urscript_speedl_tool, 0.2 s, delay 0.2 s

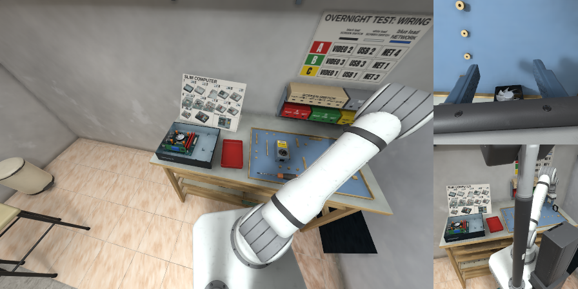R 645 576 449, -1 100 -1, 6 1 100, 70. Base. Camera 1536, 0 76 65, 100 0 0

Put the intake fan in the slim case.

speedl(in_tool([-0.154, 0.000, 0.019, 0.01, 0.03, -0.05]), a=5)
rq_move(93)
set_base([0.000, 0.000, 0.00])
